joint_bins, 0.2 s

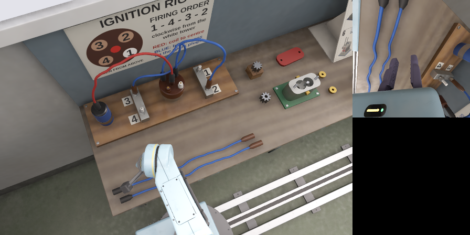R joints 4 -14 7 121 1 71 27, 361 80 91, 21 28 -93, 75 57 34, 28. Torso joints 217. Base. Camera 190 44 939, 31 -15 -94, -38 -92 2

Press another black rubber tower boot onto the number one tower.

129 129 128 133 140 137 139 100 128 128 128 128
